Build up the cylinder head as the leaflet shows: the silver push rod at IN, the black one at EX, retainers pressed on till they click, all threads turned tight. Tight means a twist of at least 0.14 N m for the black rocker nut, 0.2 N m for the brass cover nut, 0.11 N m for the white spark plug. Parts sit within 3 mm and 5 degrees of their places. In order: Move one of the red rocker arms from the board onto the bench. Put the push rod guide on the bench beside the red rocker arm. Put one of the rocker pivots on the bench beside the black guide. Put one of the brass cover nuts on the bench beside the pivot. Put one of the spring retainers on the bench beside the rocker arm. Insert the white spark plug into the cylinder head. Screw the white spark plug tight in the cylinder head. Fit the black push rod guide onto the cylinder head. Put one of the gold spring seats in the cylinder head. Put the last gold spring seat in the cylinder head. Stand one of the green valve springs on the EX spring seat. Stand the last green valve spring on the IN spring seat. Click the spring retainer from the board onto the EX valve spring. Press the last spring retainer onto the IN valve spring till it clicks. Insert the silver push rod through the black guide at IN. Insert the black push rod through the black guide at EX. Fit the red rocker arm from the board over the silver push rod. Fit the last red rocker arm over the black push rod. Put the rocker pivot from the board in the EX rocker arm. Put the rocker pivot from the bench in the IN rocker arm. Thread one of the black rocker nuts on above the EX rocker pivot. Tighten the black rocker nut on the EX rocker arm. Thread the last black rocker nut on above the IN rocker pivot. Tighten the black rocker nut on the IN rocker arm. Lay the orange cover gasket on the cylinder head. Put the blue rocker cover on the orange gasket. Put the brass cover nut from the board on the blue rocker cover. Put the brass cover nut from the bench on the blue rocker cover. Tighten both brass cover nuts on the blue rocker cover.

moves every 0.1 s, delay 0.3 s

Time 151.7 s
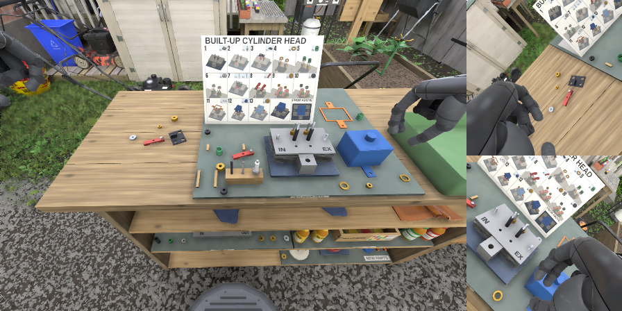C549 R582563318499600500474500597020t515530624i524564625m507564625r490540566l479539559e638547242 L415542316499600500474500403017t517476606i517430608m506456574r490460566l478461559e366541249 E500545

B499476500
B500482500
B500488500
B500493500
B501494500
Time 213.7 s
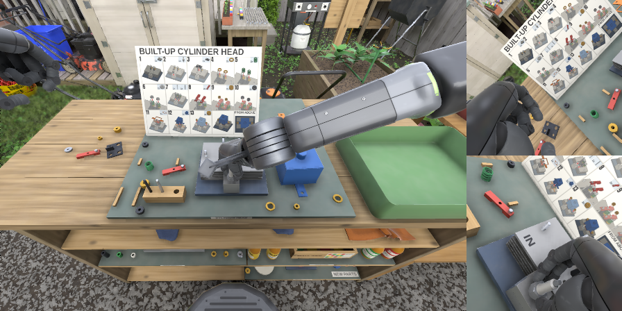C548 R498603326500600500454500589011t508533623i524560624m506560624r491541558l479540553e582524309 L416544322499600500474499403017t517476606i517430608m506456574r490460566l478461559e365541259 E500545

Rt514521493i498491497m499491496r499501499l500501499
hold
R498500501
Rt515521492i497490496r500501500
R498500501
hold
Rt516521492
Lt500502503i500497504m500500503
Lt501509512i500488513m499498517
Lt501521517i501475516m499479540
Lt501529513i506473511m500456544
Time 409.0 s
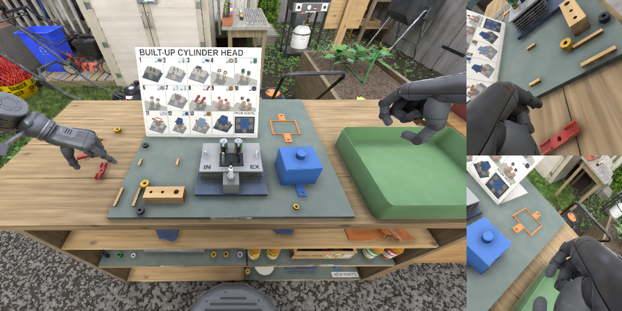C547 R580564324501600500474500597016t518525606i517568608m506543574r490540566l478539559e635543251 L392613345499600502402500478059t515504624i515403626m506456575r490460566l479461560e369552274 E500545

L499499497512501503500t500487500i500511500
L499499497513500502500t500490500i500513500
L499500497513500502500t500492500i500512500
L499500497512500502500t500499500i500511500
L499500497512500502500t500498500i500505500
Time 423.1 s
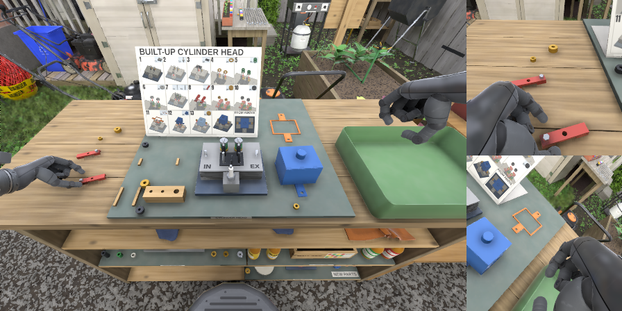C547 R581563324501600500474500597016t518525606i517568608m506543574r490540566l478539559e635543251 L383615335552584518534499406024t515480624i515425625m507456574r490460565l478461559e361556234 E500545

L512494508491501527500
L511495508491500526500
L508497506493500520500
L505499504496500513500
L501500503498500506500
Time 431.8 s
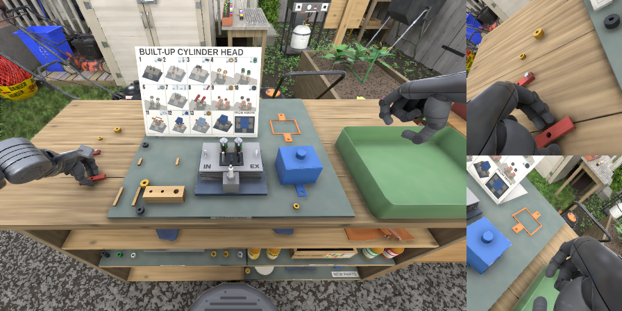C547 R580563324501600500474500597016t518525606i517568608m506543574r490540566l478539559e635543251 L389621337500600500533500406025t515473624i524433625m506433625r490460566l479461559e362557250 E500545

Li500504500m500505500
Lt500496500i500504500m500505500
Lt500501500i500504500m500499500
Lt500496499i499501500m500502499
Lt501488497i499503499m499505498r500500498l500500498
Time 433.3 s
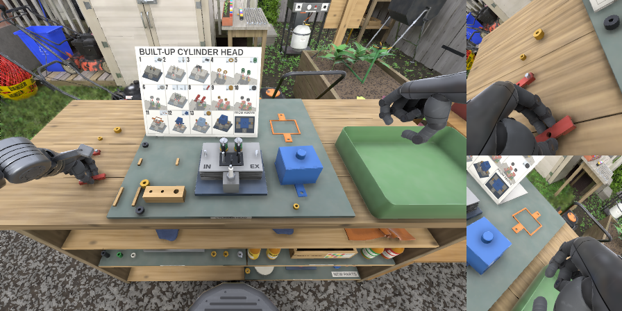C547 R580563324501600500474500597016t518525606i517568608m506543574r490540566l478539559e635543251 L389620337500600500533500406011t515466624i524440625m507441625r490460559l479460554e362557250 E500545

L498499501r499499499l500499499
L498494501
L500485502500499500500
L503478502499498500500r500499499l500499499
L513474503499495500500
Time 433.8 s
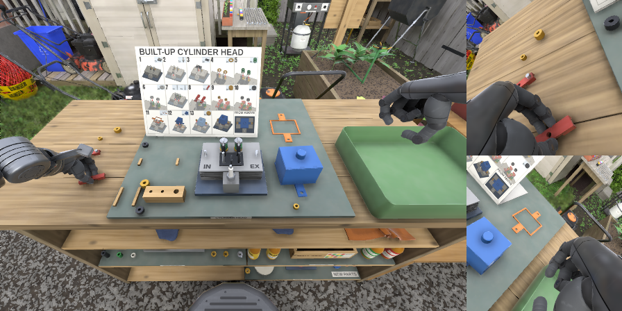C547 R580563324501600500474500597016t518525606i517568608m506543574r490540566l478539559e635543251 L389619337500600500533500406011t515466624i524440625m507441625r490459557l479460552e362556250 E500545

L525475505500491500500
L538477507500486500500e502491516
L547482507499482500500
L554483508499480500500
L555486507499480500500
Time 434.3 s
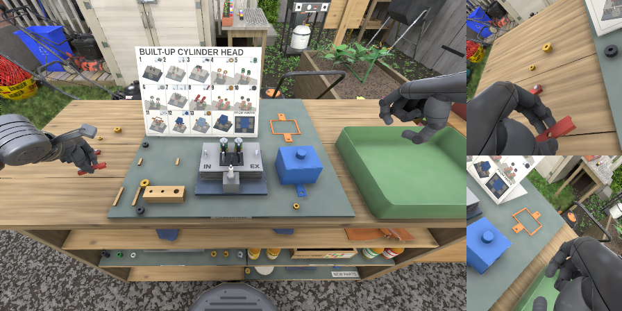C547 R581563324501600500474500597016t518525606i517568608m506543574r490540566l478539559e635543251 L399606338500600500545500411011t515466624i524440625m507441625r490458556l478459551e364554258 E500545

L555484507500480500500e527487550
L555484507500480500500e536480551
L556484507499480500500e542470548
Re503510486 L556484507499480500500e550456542
L557485507499480500500e558448535
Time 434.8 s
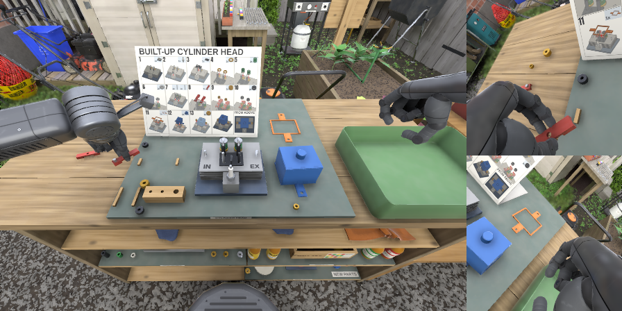C548 R580563323501600500474500597016t518525606i517568608m506543574r490540566l478539559e635543251 L429596341500600500574500433011t515466624i524440625m507441625r490458556l478459551e379548289 E500545

L556484508500480500500e562446525
L556484507500480500500e566445515
L556484507499480499500e569446505
L557484507499479499500e573452498
L555484507500480499500e567468496
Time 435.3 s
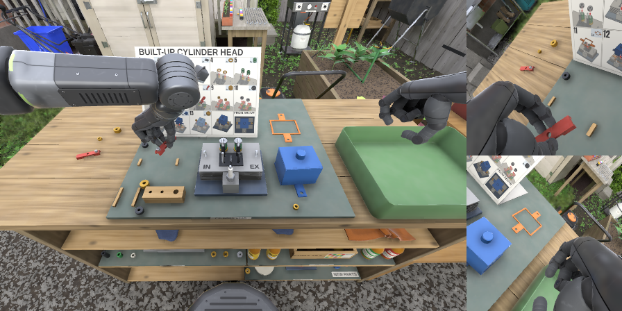C547 R580563323501600500474500597016t518525606i517568608m506543574r490540566l478539559e634543251 L458587344499600500593501464011t515466624i524440625m507441625r490458556l478459551e412526308 E500545

L552488507500482500500e555488499
L544495507500485499500e542501501
L531504507500490499500
L517510505500494499500e511502500
L508510504e500501501
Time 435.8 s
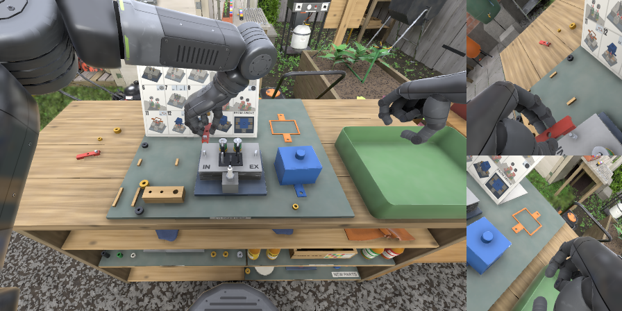C547 R580563324501600500474500597016t518525606i517568608m506543574r490540566l478539559e634543251 L486580346500600500600500498011t515466624i524440625m507441625r490458556l478459551e446519312 E500545

L502508503e495499501
L501505503
hold
L501501503
hold
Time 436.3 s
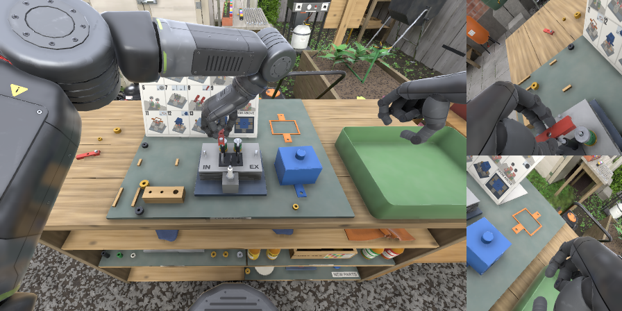C547 R580563323501600500474500597016t518525606i517568608m506543574r490540566l478539559e634543251 L491583346500600500600500504011t515466624i524440625m507441625r490458556l478459551e451524314 E500545

hold
L501503503500500500500
L501505503500501501500
L501508503
L502510503500501501500e494497499
L501510502
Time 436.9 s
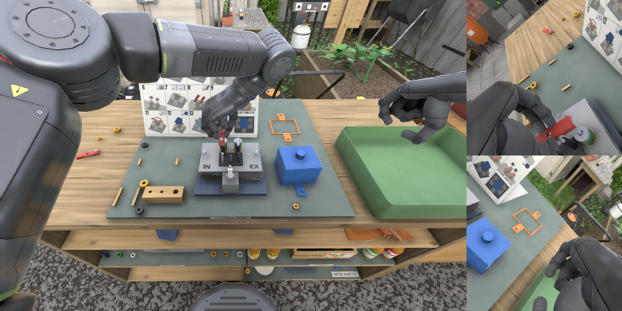C547 R580563323501600500474500597016t518525606i517568608m506543574r490540566l478539559e634543251 L491584347500600501600500503011t515466624i524440625m507441625r490458556l478459551e451525314 E500545

L501509502
L500509503
L501509503
L501507503
L501505503
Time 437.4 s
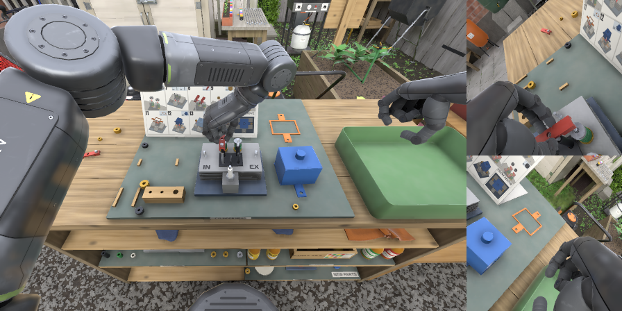C547 R580564324501600500474500597016t518525606i517568608m506543574r490540566l478539559e634543251 L491588346498600501600502502011t515466624i524440625m507441625r490458556l478459551e451528315 E500545

L500504503
hold
hold
hold
L501504502
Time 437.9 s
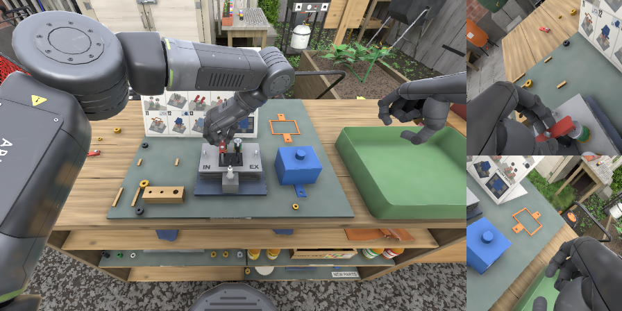C547 R580564323501600500474500597016t518525606i517568608m506543574r490540566l478539559e634543251 L491590347498600501600502502011t515466624i524440625m507441625r490458556l478459551e451529315 E500545

L501507502
L501508503
L500507503e492496499
Le493495499
Lt501487496i498507498m499507498r500499500
L501501503t500496499i499502499m500502499
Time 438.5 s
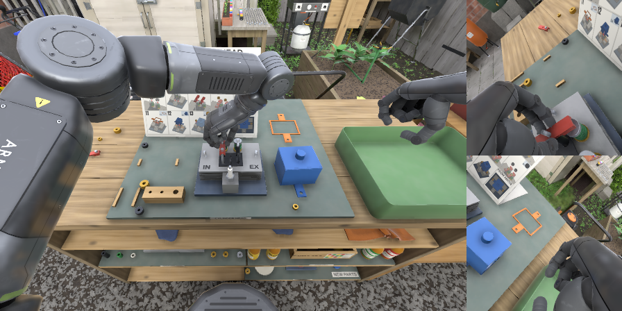C547 R580564323501600500474500597016t518525606i517568608m506543574r490540566l478539559e634543251 L491593346498600501600502502011t515466624i524440625m507441625r490458556l478459551e451531316 E500545

Lt500501500i500499500m500499500r500501500
Lt500501500i501499500r500501500
Lt500501500i501498500m500498500
Lt500502500i500497500m500498500
Li500498500
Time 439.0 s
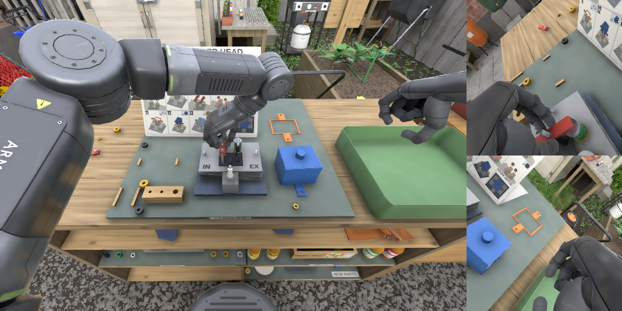C548 R580563323501600500474500597016t518525606i517568608m506543574r490540566l478539559e634543251 L491592346498600501600502502014t515469624i524439625m507439626r490458556l478459551e451531316 E500545

Lm500498500r500500501l500501501
Lr500502503l501502503
Li499499500r500501506l501502505
Lr500501504
hold
Lr500500502l500500502
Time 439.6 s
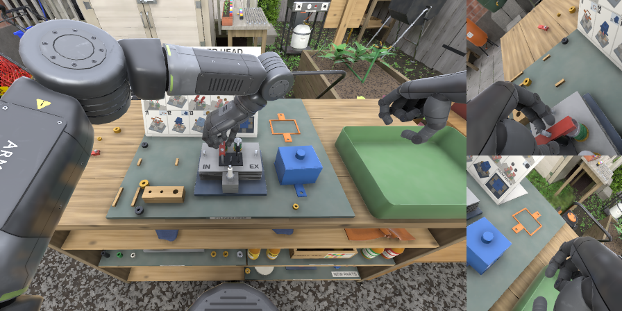C548 R580563323501600500474500597016t518525606i517568608m506543574r490540566l478539559e634543251 L491592346498600501600502502019t515470624i525437625m507436626r490459557l478460552e451531316 E500545

hold
Lr500500502l500500502
L502502503r500500502l500500502
Lr500500502
L502501503r500500502
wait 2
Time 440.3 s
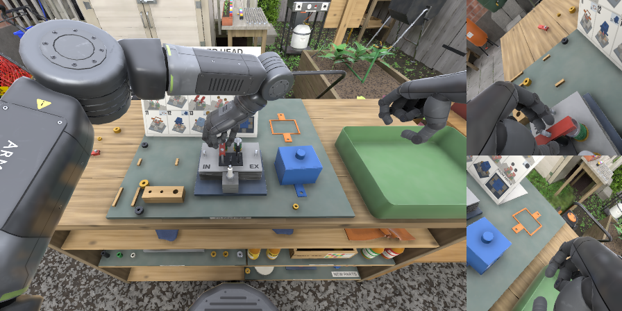C548 R580563323501600500474500597016t518525606i517568608m506543574r490540566l478539559e634543251 L491592346498600501600502502019t515470624i524436625m507436626r490460564l478461559e451531316 E500545

hold
L501498502
L500493502
L500482503
L499473504t500503500i500498500m500497500
L492472504500503500500t500504500i500496500m500496500e489464487
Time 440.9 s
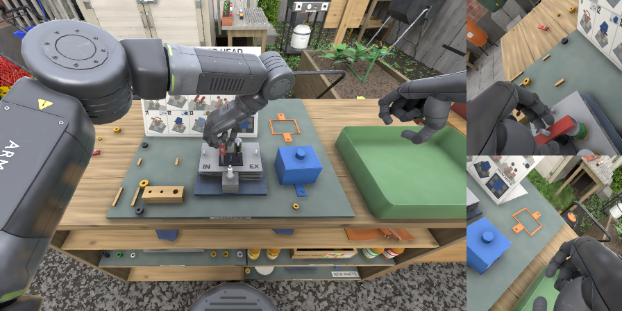C548 R580563323501600500474500597016t518525606i517568608m506543574r490540566l478539559e634543251 L491591346498600501600502502019t515470624i524436625m507436626r490460566l478461559e451531316 E500545

L483477505500506500500i500497500e482457483
L468490507500510499500e471455480
L454503510499514499500e458461480
L444512511499516500500e445474482
L440515511499517500500e438484482
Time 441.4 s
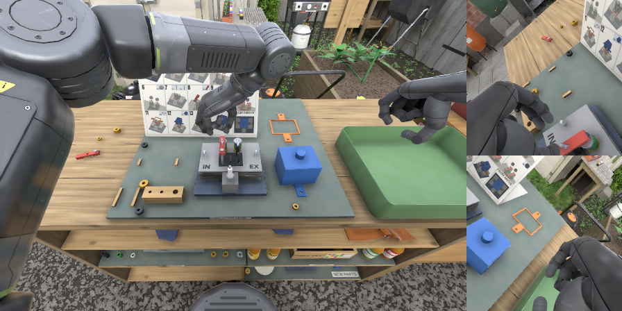C547 R580563323501600500474500597016t518525606i517568608m506543574r490540566l478539559e634543251 L488579347498600501600502498026t515474624i524433625m507433626r490460566l478461559e448521312 E500545

L439518511499518499500e433494481
L440517511500519499500e432499477
L439517511500519500500e433502472
L440517511500518500500
L440517511500518500500e435516465
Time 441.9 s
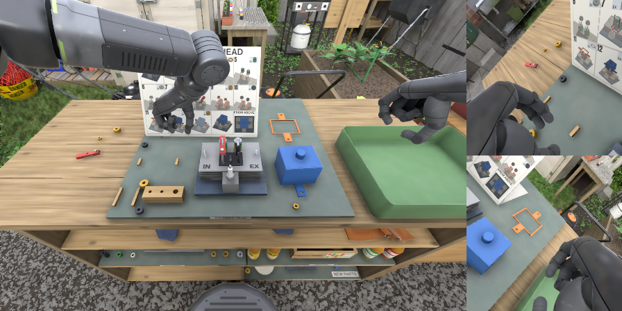C548 R580563323501600500474500597016t518525606i517568608m506543574r490540566l478539559e634543251 L456585352500600500594500466027t515474624i524432625m507432626r490460566l478461559e415516305 E500545

L440517511500518500500e434527461
L439518511500518500500e439527455
L439518511500518500500e446527451
L439518511500518500500e452528449
L438518511499518500500e457532448
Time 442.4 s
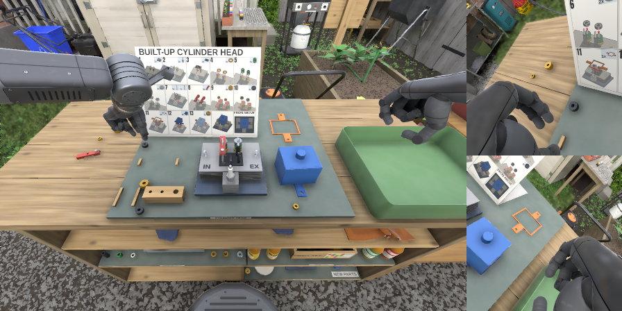C547 R580563323501600500474500597016t518525606i517568608m506543574r490540566l478539559e634543251 L427592356500600501579500439027t515474624i524432625m507432626r490460566l478461559e391526294 E500545

L438517511500518500500e465528450
L436519511500518500500e471521451
L442520510500517500500
L449521509500515500500
L461522508500511500500
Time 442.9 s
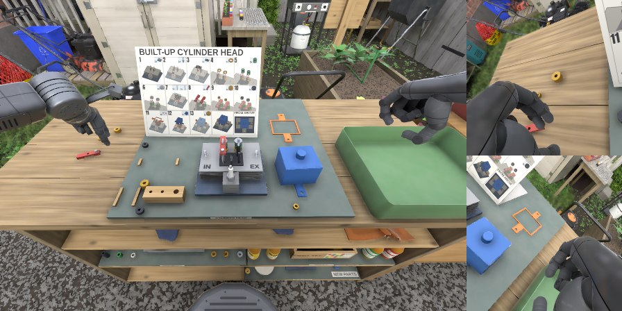C547 R580563324501600500474500597016t518525606i517568608m506543574r490540566l478539559e635543251 L392602361500600500551500414027t515474624i524432625m507432626r490460566l478461559e370542274 E500545

L475521506500507500500
L487517504
L495512502
L498507502
hold
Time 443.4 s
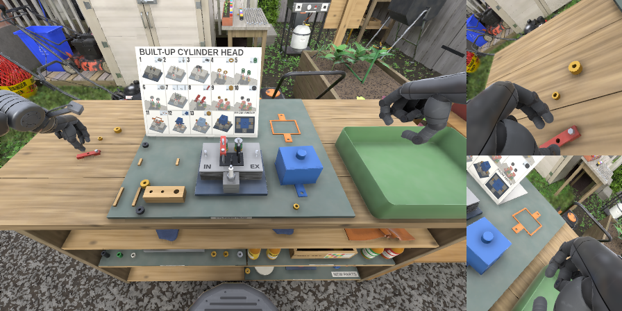C547 R581563324501600500474500597016t518525606i517568608m506543574r490540566l478539559e635543251 L373611364500600500532500405027t515474624i524432625m507432626r490460566l478461559e369547271 E500545

L498502503499500500500
hold
hold
L496507502
L494512502500499500500
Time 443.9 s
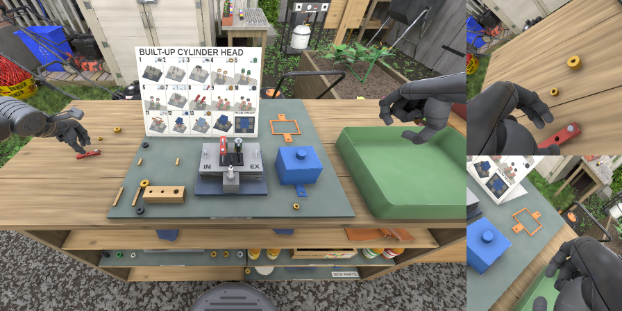C547 R581563324501600500474500597016t518525606i517568608m506543574r490540566l478539559e635543251 L373613364500600500532500405027t515474624i524432625m507432626r490460566l478461559e368548271 E500545

L495517502
L496518502
L497515502
L497511502
L497507502
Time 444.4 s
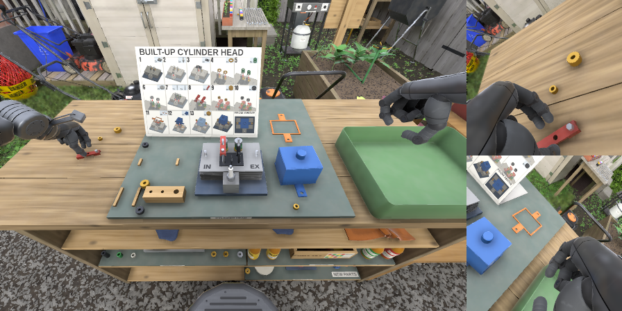C547 R580563324501600500474500597016t518525606i517568608m506543574r490540566l478539559e635543251 L372617364500600500533500406027t515474624i524432625m507432626r490460566l478461559e369549272 E500545

hold
hold
Lt500496500i500502500m500504500
Lt500494500i500505500m500506500
Lt500494500m500506500
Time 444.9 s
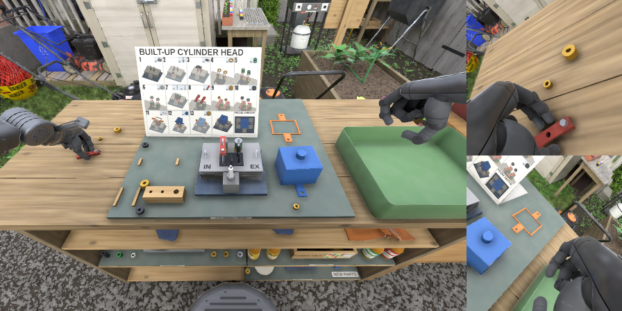C547 R580563324501600500474500597016t518525606i517568608m506543574r490540566l478539559e635543251 L372621364500600500533500406027t515474624i524432625m507432626r490460566l478461559e369550273 E500545

Lt500495500i500505500m500506500
Lt500495500i500505500m500506500
Lt500500499i500505500m500502499
Lt500498499i500501500m500502499
Lt501491498i499502499m499505498r500500499
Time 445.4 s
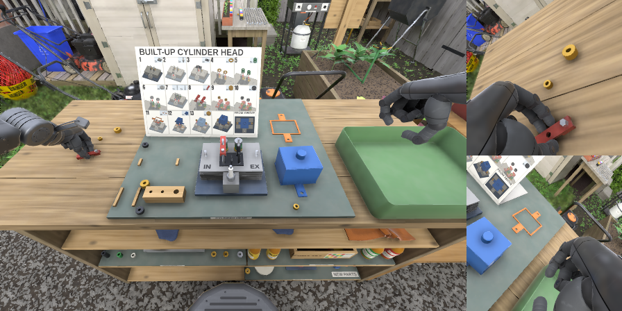C547 R580563324501600500474500597016t518525606i517568608m506543574r490540566l478539559e635543251 L372621364500600500533500406014t515468625i524438625m507439626r490460566l478461559e369550273 E500545

Lt501484496i499504498m499507497r500500497l501499498
Lt502480494i499507497m499509496
Lt501482494i499508497r500500497l501499497
L497501502m500510496r500500497
Lr500500497l500500498
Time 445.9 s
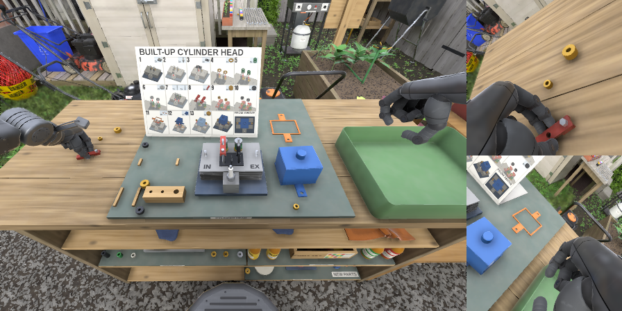C547 R580563324501600500474500597016t518525606i517568608m506543574r490540566l478539559e635543251 L372621364500600500533500406011t515467625i523440625m506441626r490460564l479460558e369550273 E500545

Lr500500497l500500498
L498502503
Lr500499497l500499498
hold
hold
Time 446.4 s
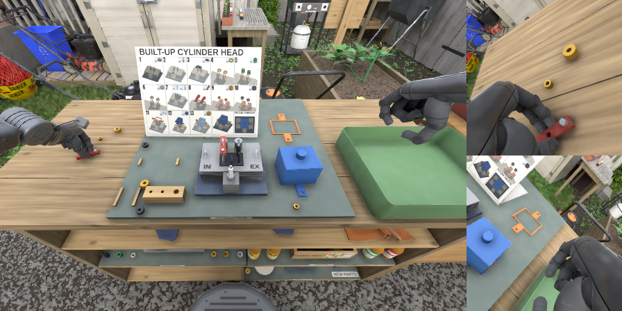C547 R580563324501600500474500597016t518525606i517568608m506543574r490540566l478539559e635543251 L372620364500600500533500406011t515466624i524440625m507441626r490460559l479460554e369550273 E500545

L497502502r499499499l500499498
L496502502
L495502502
Lr500499499
hold
hold
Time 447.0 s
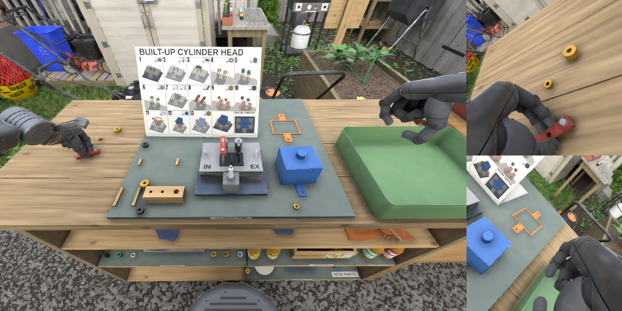C547 R581563324501600500474500597016t518525606i517568608m506543574r490540566l478539559e635543251 L371620364500600500533500406011t515466624i524440625m507441626r490458557l478458551e369550272 E500545

L497499502
L498495502
L499486502
L502478502500502500500
L513475500499507500500
L525476498499512500500
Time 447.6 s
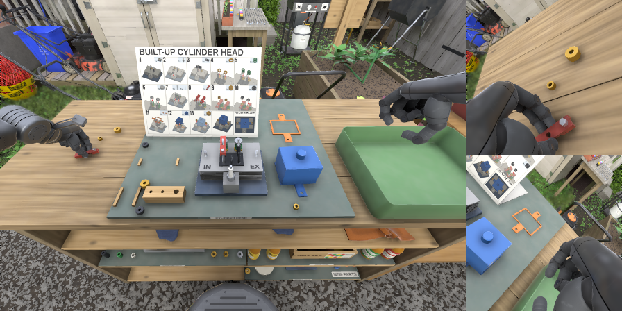C547 R581563323501600500474500597016t518525606i517568608m506543574r490540566l478539559e635543251 L371618364500600500533500406011t515466624i524440625m507441626r490458556l478458551e369549272 E500545

L539481497499517499500
L549485496500521499500
L555487495500523500500
L556487495500524500500
L556488495499524499500e497493489
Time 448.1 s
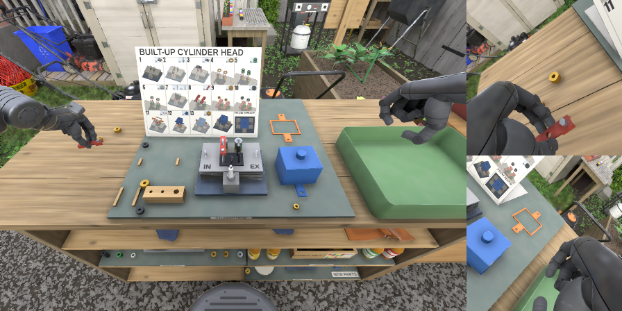C547 R581563324501600500474500597016t518525606i517568608m506543574r490540566l478539559e635543251 L388605362500600500510500400011t515466624i524440625m507441626r490458556l478458551e367547269 E500545

L557488495499524499500
L556488495499524499500
L556488494499524499500
L555488495500523499500e504491504
L557487495500524499500e506489507
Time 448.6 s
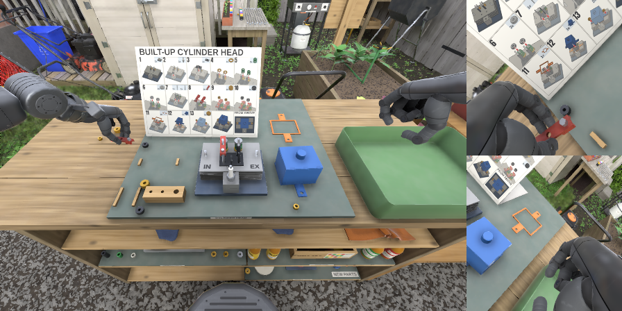C547 R580563324501600500474500597016t518525606i517568608m506543574r490540566l478539559e635543251 L419597358499600500466500406011t515466624i524440625m507441626r490458556l478458551e370543274 E500545

L557487494499524499500e509487510
L556488495499524500500
L555487496500524500500
L556487495500524499500
L557487495500524499500e520489518
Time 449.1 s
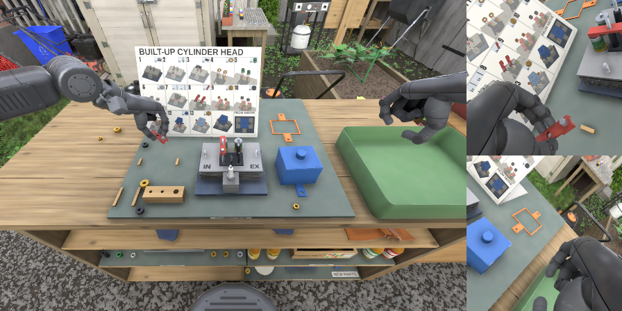C547 R580563323501600500474500597016t518525606i517568608m506543574r490540566l478539559e634543251 L450589353499600500429499429011t515466624i524440625m507441626r490458556l478458551e379538287 E500545

L557487495499524499500e524487519
L556487495499523500500e528488520
L556488495500523500500e533490521
L552491496500522499500e531490517
L544497497500519499500e528494514
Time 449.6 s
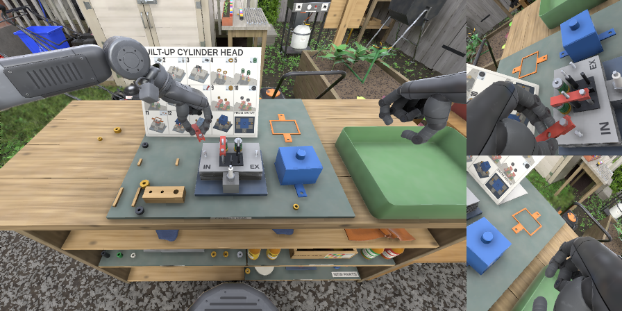C547 R580564323501600500474500597016t518525606i517568608m506543574r490540566l478539559e634543251 L480582349499600499406499466011t515466624i524440625m507441626r490458556l478458551e396537303 E500545

L531502499500513499500
L517510501500507500500
L507509502
L502508502
L500505503
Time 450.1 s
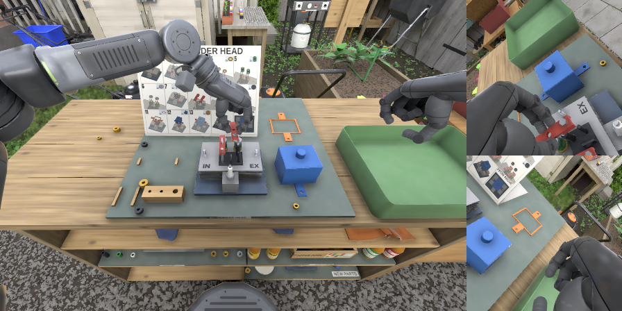C548 R580563323501600500474500597016t518525606i517568608m506543574r490540566l478539559e634543251 L500580346500600500400500494011t515466624i524440625m507441626r490458556l478458551e410537311 E500545

hold
hold
hold
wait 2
L501500504
hold
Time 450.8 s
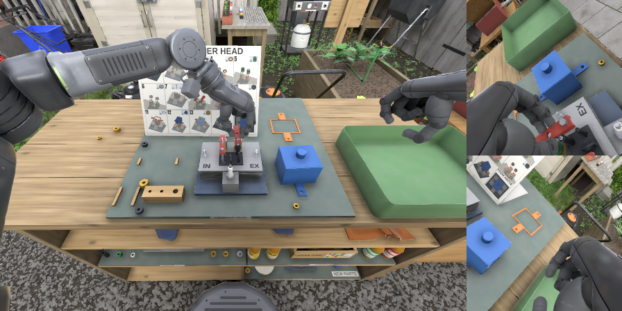C548 R580563323501600500474500597016t518525606i517568608m506543574r490540566l478539559e634543251 L501583346500600500400500495011t515466624i524440625m507441626r490458556l478458551e412539312 E500545

hold
hold
L500501503501502500500
L500503504502503500500
L501506504503503500500
L500509503502502499500
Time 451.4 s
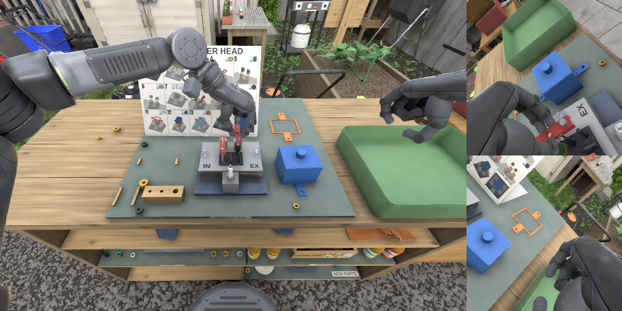C548 R580563323501600500474500597016t518525606i517568608m506543574r490540566l478539559e634543251 L502583346500600500400500496011t515466624i524440625m507441626r490458556l478458551e413539312 E500545

L500510502
L499509503
L500508503
L500509503
L499507503
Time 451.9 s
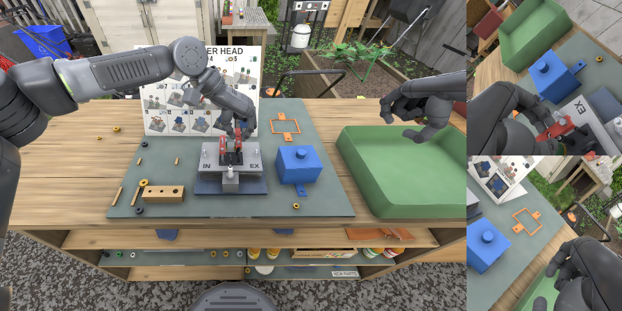C548 R580563323501600500474500597016t518525606i517568608m506543574r490540566l478539559e634543251 L502587346501600503400501499011t515466624i524440625m507441626r490458556l478458551e412542313 E500545

L499505503
hold
hold
hold
L500504503
